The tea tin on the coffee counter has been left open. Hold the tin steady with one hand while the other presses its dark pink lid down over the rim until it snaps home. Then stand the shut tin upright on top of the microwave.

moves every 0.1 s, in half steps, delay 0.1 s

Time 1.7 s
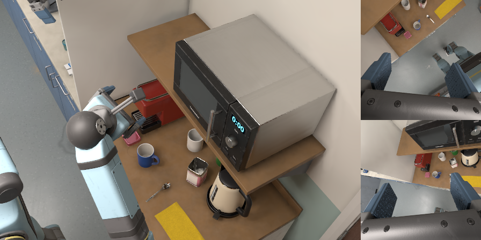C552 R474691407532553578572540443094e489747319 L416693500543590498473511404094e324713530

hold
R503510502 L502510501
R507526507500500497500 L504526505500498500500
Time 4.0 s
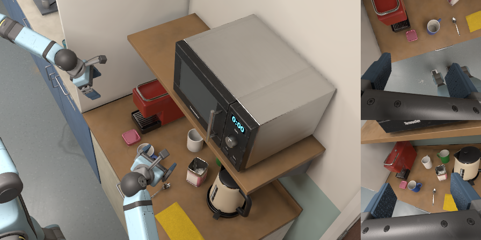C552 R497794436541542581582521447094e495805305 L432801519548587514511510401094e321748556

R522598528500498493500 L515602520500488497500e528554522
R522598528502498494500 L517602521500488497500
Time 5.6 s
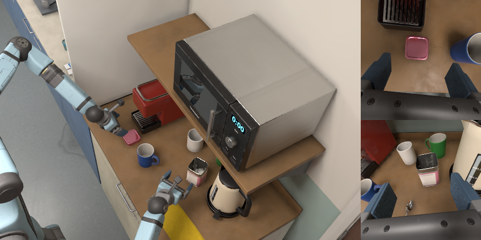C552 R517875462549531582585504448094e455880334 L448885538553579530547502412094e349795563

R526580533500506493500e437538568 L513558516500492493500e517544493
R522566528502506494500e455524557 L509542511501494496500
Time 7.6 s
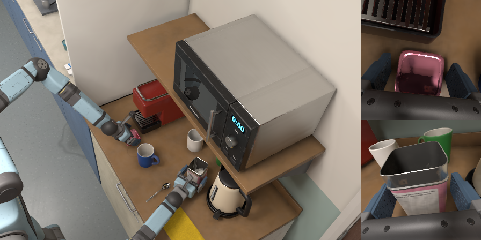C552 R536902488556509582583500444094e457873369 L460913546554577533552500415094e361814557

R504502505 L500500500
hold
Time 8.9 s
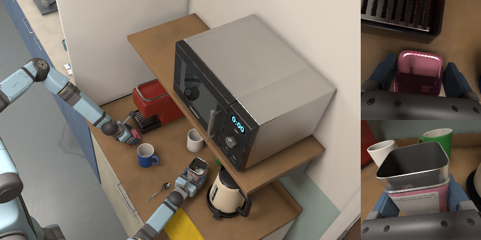C552 R537902489556509582583500444073e458872370 L460913546554577533552500415081e362814557

R496478499 L495474497e495478507
R477468498501496498500 L493452493e490466510
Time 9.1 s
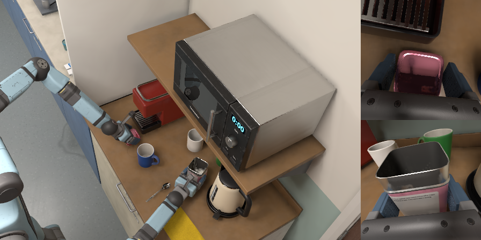C552 R536901489556509582583500444073e456873370 L460910546554577533552500415081e361812557

R447472492501490498500 L488430489e480456515
R422480489503486500500 L487412481e477448516
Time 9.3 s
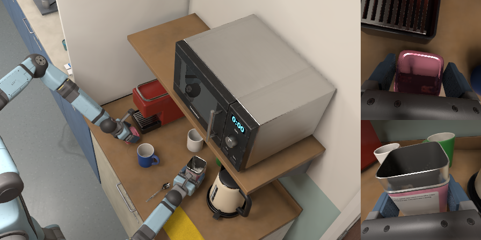C552 R531898489553509584585500447073e453877366 L458903545554577533552500415081e359807559

R404490487502484501500 L488402472500504500500e471440516
R396496488500482500500 L496406453499512502500e486440510
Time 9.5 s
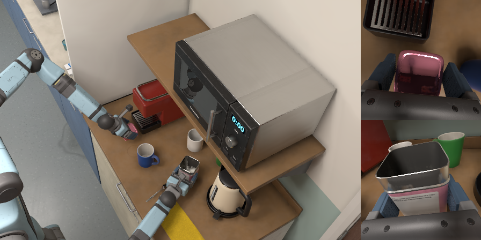C552 R521896487548509587588500452073e448881361 L457892541555577532551500414081e356800561

R396500488501482498500 L504422432498520503500e500450503
R400500489501484498500 L516444411496528502500e520464497
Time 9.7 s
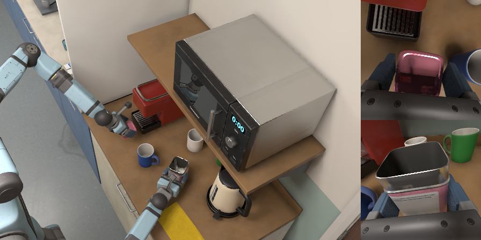C552 R509897485542509590591500458073e444885355 L457883534556578527544500410081e356795561

R405500489500484500500e482514477 L526468401495534504500e538474488
R412498489500484500500e483512459 L529482396495536504500e550480481
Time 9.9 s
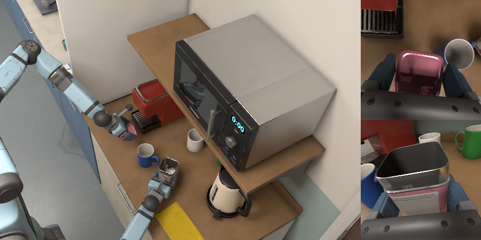C552 R498897484537509593593500463073e440887350 L460879523558579519532499405081e360791560

R420500488502486501500 L529488393495538504500e556484476
R426502490502488501500 L529490393495538504500e557480474
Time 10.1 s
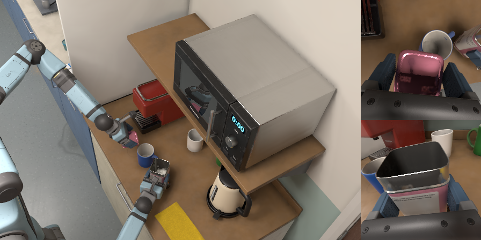C552 R489897483531509594595500468073e438889346 L463878511559580509519497402081e366790557

R435498491501488498500 L529490396495536504500e561482469
R443500494501490498500 L525496405495536504500e560480467
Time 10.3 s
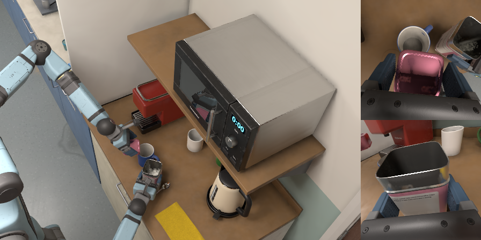C552 R482896482527509596596500473073e437890343 L466876500559581499505496400081e372787554

R452508495500492500500 L522502420495534504500e551484470
R463514496500494500500 L518506439496528502500e545486471
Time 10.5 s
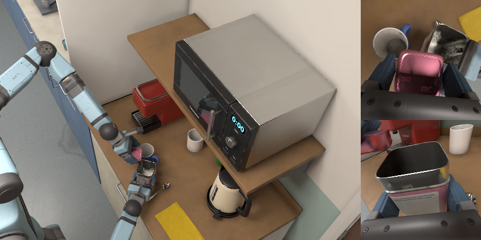C552 R477897481524509597597500475073e435890341 L469876491557582490492494401081e378785550

R478522497500496500500 L513512458496522502500e532498479
R488522499 L510510472497518500500e517506490
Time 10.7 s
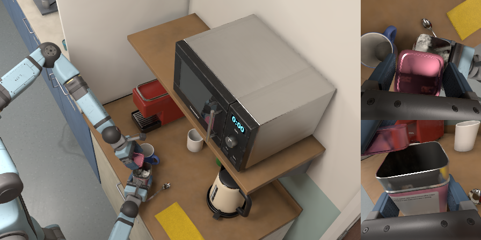C552 R474900481523509597597500477073e435890340 L470878485555582484483493402081e382785548

R497518500 L506512485497514500500e503516500
R500512500 L500510493
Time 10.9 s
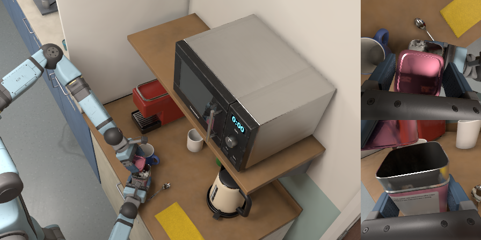C552 R473902481523509597597500477073e436890340 L471879484554582480477492403081e383786547

R500504500 L498504499500502500500
hold
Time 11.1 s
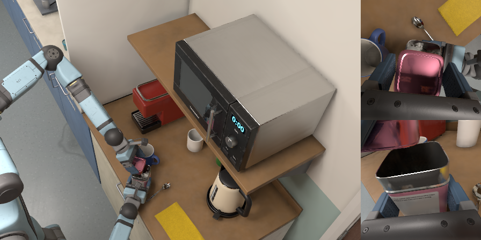C552 R474902481523509597597500477073e436890340 L471880483554582480477491403081e383787548

hold
L515502496
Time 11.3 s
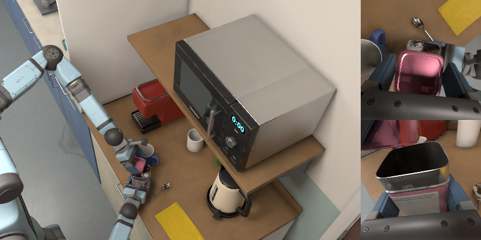C552 R474902481523509597597500477073e436890340 L471880483554582480476492403081e383787548

L529506491500498500500
L532510489500496500500
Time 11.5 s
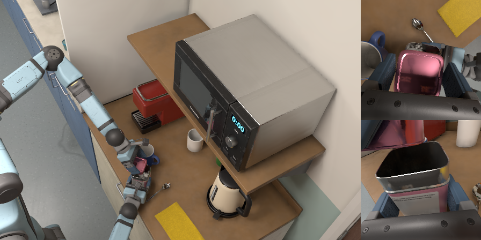C552 R473902481523509597597500477073e436890340 L474880482554582480477492403081e385788546

L527512490
L516512494
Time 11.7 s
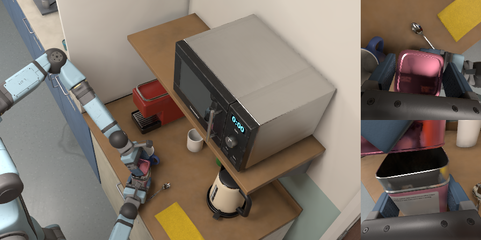C552 R473902481523509597597500477073e436890340 L477882481554582481478492403081e388789544

L508512499
L503512500
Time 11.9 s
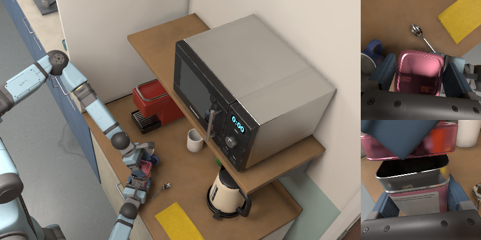C552 R473902481523509597597500477073e436890340 L478883481554582481478492403081e389791543

L498512499
L495508497
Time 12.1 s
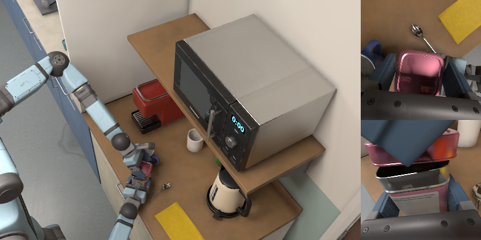C552 R473902481523509597597500477073e436890340 L478884481554582481478492403081e389792543

L493504495
L492500494e499498502
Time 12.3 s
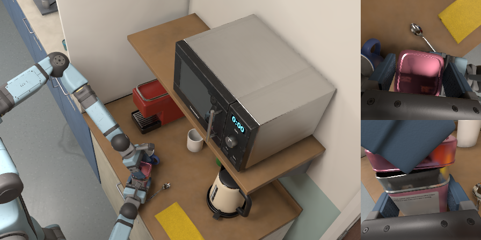C552 R473902481523509597597500477073e436890340 L478885480554582481478492403081e388793544

L491500496e499498502
L495502497502500497500e496510502
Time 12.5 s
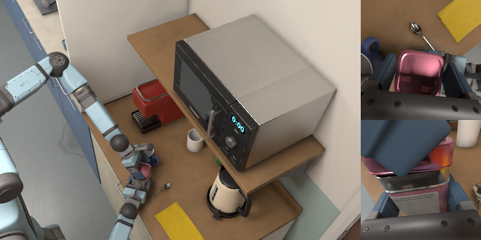C552 R473902481523509597597500477073e437890340 L477885480554582481478492403081e388792544

R500500500500498500500e501500498 L497504498503500495500e494518505
Re508496499 L497506498503500492500e491520506
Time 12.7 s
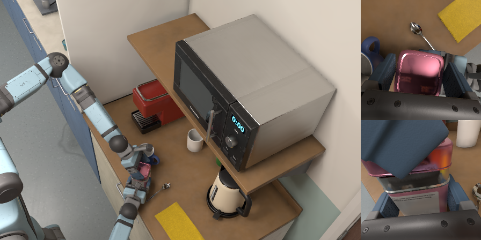C552 R473902481522509597597500478073e437890340 L476885480556581483478494403081e387794545

L497506498504500491500
L498506499506500492500
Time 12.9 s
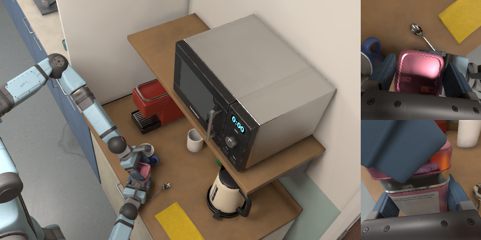C552 R473902481522509597598500478073e437889339 L476885480560579484479497402081e386797545

L500506500505502493500
L502506501503502495500
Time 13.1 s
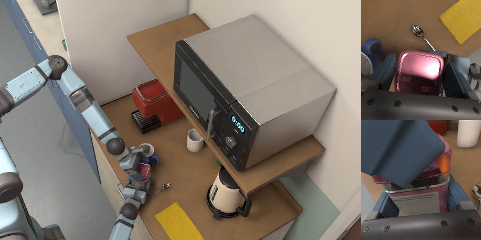C552 R473902481522509597598500478073e437889339 L476886480562577486478499402081e385800546

L503506500501500498500
L503504500
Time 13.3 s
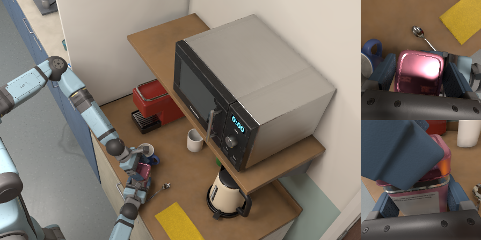C552 R473902481522509597598500478073e437889340 L477887480562577486478500402081e385801546

hold
R500500500
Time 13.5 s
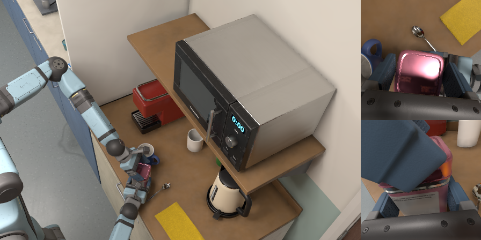C552 R473902481522509597598500478073e437889340 L477887480562577486478500402081e385801546

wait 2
L500504500
L500510500
L500514500
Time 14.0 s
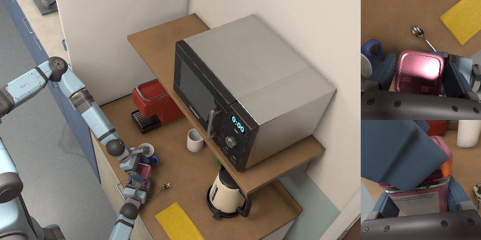C552 R473902481522509597598500478073e437889340 L477888480562577486478500402081e385802546

L500516500
L500520500
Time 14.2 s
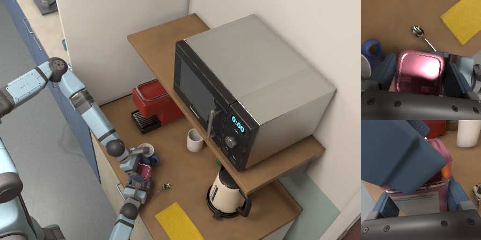C552 R474902481522509597598500478073e438889340 L477888480562577486478500402081e385802546

L500526500
L500530500
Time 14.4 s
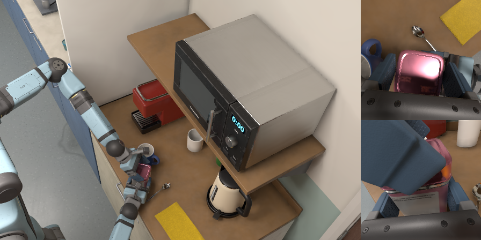C552 R473902481522509597597500478073e438889340 L477888480563577486478500402081e385803546

L500534500
L500536500
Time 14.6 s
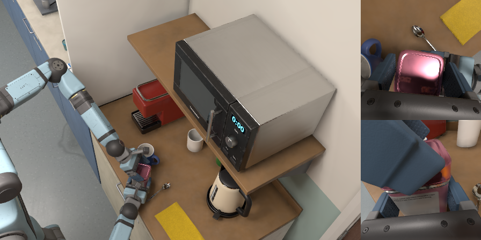C552 R473902481522509597597500478073e438889340 L477888480563576486478500402081e385803546

L500534500
L500528500e506508495
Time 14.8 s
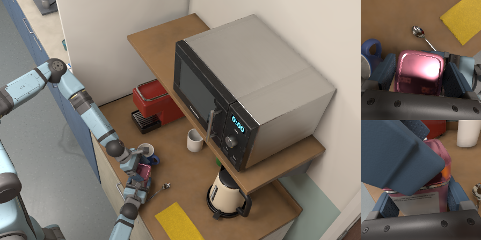C552 R473902481522509597598500478073e438889340 L477888480563576486478500402081e385803546

L500522500e510502492
L500516500
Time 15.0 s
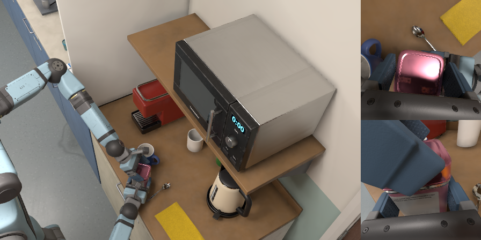C552 R473902481522509597598500478073e437889340 L477888480563576486478500402081e385803546

L500510500
hold
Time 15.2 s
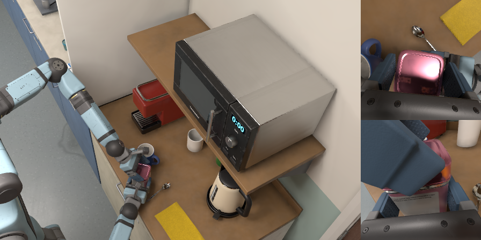C552 R473902481522509597598500478073e437890340 L477888480563576486478500402081e385802546

hold
L502500501500500500500
hold
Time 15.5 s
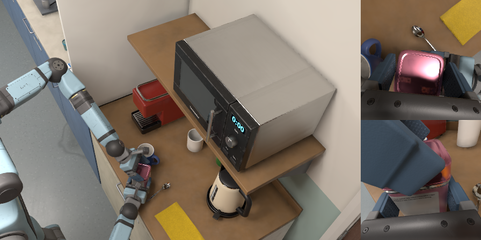C552 R473902481522509597598500478073e437890340 L477888480563576486478500402081e385803546

hold
hold
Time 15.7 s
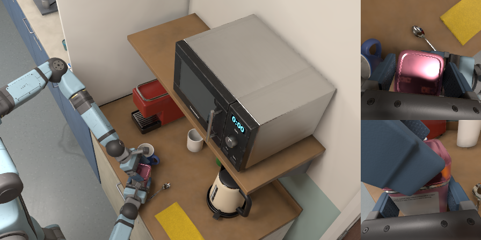C552 R474902481522509597597500478073e437890340 L477888480563576486478500402081e385802546

L500502500500500500513
hold
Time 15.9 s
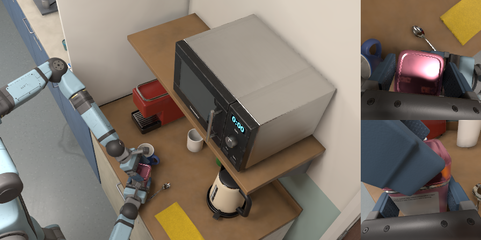C552 R474902481522509597598500478073e437890340 L477888480563576486478500402081e385803546

hold
hold
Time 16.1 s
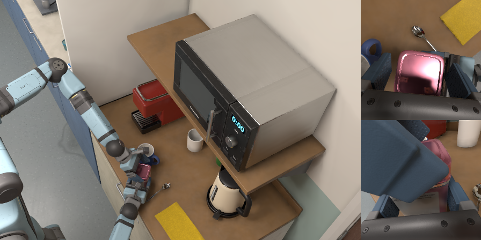C552 R473902481522509597598500478073e437890340 L477888480563576486478500402094e385803546

L500500500
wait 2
L492494501500500503500
L482488505
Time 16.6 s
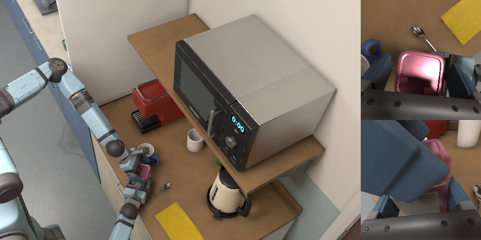C552 R473902481522509597598500478073e437890340 L477888480563577486478500402094e385802546

L468474511
L452462523e457472531
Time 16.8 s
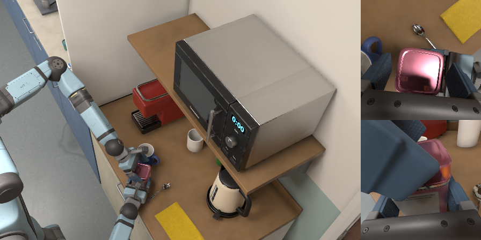C552 R473902481522509597598500478073e437890340 L474886481562577486478500402094e382800548

R500488500 L437458537e437462541
R500470500 L431460549e426462543
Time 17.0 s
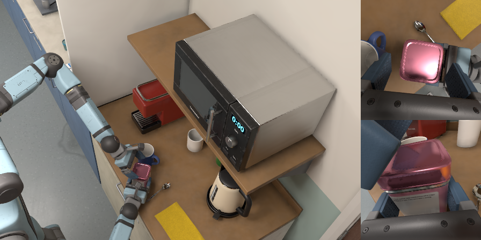C552 R473902481522509597598500478073e437890339 L468882484562577486478500402094e375796553

R500444500e488504504 L432466552e420468541
R498424499500502500500e455516515 L438472550e415488538
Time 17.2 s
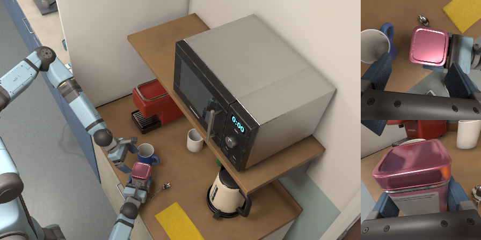C552 R474898481522509597598500478073e435891340 L460877489562577486478500402094e366792557

R502408497502504501500e438520525 L448476542e422498531
R505398493503504500500e467510516 L456482535e439492521
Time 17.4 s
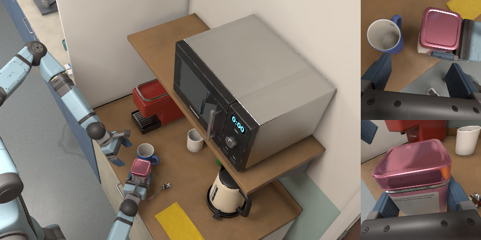C552 R474889480523510597597500477073e428893342 L454874495562577486478500402094e357792561

R506394492501504498500e463510532 L469486527e458486512
R506394492 L481492516
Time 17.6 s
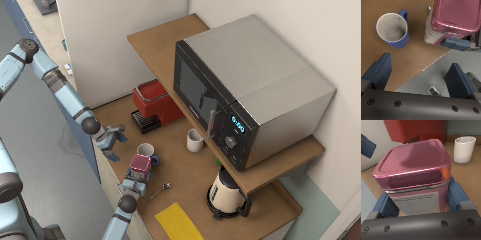C552 R474877480524509597597500476073e425894345 L449872498562577486478500402094e352791562

R503394492502504501500 L490496508
R505392493
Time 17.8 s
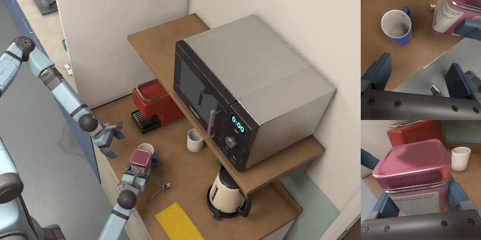C552 R475866479525509596597500475073e421894350 L448871500562577486478500402094e350790563

R503394495500504500500 L499500502
R506392495
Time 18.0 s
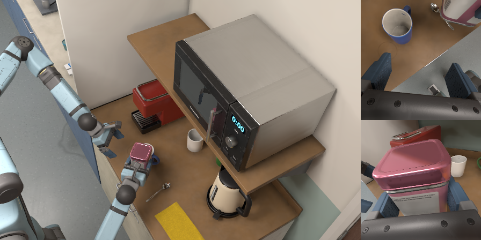C552 R475854478527509596596500473073e421894356 L447871500562577486478500402094e350790563

R507392493501504498500
R508394496501504498500
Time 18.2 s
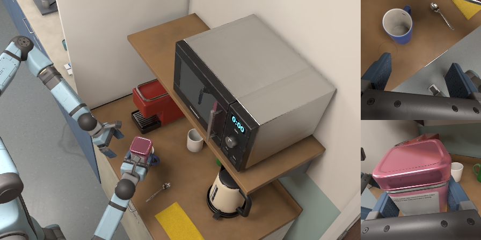C552 R476842477528509596596500472073e422892361 L447871500562577486478500402094e350790563

R510392497502504501500
R512394496502504501500
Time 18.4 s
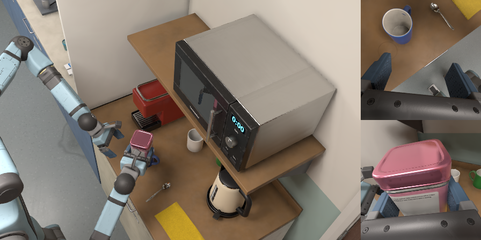C552 R477831477529509595596500471073e425890368 L447871500562577486478500402094e350790563

R515394496501504498500
R516394499501504498500
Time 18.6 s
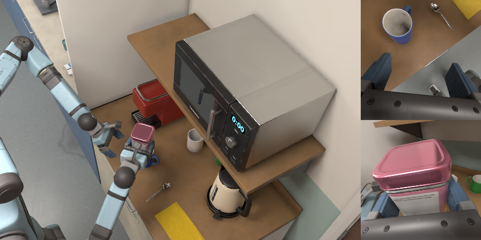C552 R478819476531509595595500469073e430886375 L447871500562577486478500402094e350790563

R517394500500504500500
R519396501500504500500e565444550
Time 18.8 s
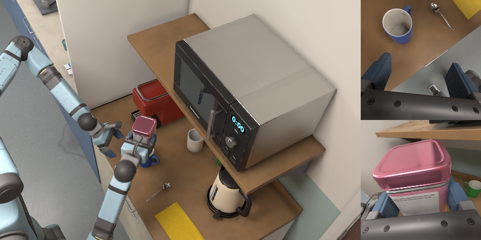C552 R480807476532509594595500468073e435881382 L447871500562577486478500402094e350790563

R522396501501504498500e589436530
R524396500501506498500e583432531
